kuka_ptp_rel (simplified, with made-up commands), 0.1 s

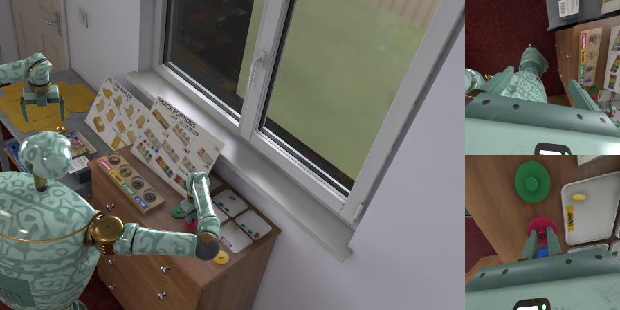R joints 109 79 -100 113 -123 109 -64, 414 -408 995, 0 1 -100, 89 -46 0, 18. L joints 159 37 -102 97 -92 140 -133, 339 175 1331, 0 0 -100, 61 -79 0, 110. Torso joints 314. Base. Camera -742 -743 2404, 74 15 -65, 32 -93 16

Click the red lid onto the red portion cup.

R: PTP_REL {A1 2.87, A2 -2.41, A3 0.10, A4 -0.49, A5 1.24, A6 2.21, A7 0.66}
R: GRIP(10.0)
L: PTP_REL {A1 0.06, A2 -0.05, A3 -0.06, A4 -0.18, A5 -0.11, A6 0.16, A7 -0.24}
